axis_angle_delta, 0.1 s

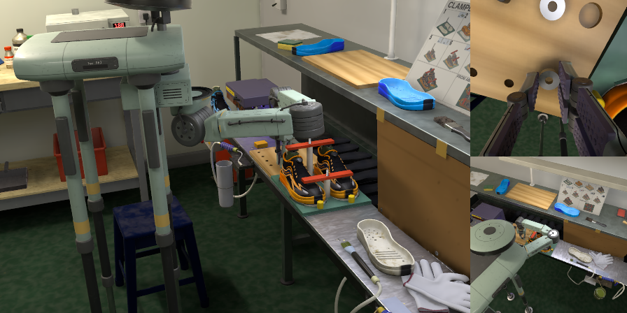R 539 203 44, 0 0 -100, 51 -86 0, 22. Base. Camera 209 -1671 859, 8 92 -38, 99 -10 -5

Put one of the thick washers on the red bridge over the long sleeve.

position: 1.0 -0.6 3.8; rotation: -0.02 0.00 1.00 2.0; gripper: 1.7
